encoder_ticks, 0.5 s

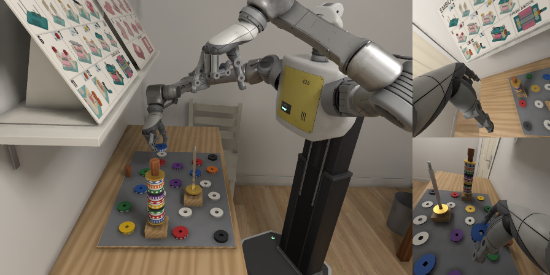R joints 46 60 -46 109 86 -58 14, 619 -197 1013, -25 23 -94, 75 66 -4, 29, tips 14 19 123, 17 81 124, 7 48 68, -11 46 61. L joints 90 72 -46 120 85 -98 67, 588 231 1390, 0 0 -100, -100 0 0, 74, tips 9 10 133, 16 -112 134, 7 -47 80, -11 -43 71. Torso joints 811. Base. Camera 882 816 1569, -38 -82 -44, -92 40 5
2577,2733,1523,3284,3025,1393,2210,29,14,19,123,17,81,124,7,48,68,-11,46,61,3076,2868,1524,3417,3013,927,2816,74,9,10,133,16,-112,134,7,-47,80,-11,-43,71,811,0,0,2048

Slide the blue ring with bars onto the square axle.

2659,2667,1501,3421,2874,1326,2526,14,15,29,122,19,71,121,7,48,68,-11,46,61,3076,2868,1524,3417,3013,928,2816,74,9,10,133,17,-113,135,6,-47,81,-11,-43,71,811,0,0,2048
